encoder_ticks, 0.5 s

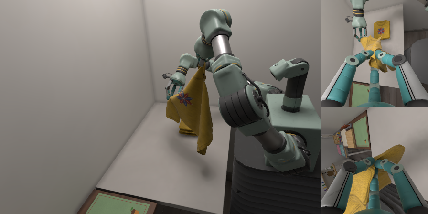R joints 104 45 -78 87 -84 80 -26, 580 -136 321, 27 70 -66, -56 -45 -70, 0, tips 0 -9 148, 2 7 146, -8 4 147. L joints 146 29 -85 81 -70 95 -113, 378 15 582, 27 -65 -71, -91 -41 4, 0, tips 0 8 148, 6 -5 148, -8 -4 149. Torso joints 253. Base. Camera 242 904 871, 31 -82 -48, -95 -31 -10
3229,2566,1162,3035,1090,2961,1747,0,0,-9,148,2,7,146,-8,4,147,3715,2381,1082,2975,1256,3126,768,0,0,8,148,6,-5,148,-8,-4,149,253,0,0,2048

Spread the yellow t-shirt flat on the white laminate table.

3334,2501,1086,2944,973,3028,1577,45,0,24,124,-31,-17,111,29,-17,111,3743,2331,1064,3007,1250,3116,915,49,0,-24,124,-32,18,109,32,19,110,253,0,0,2048
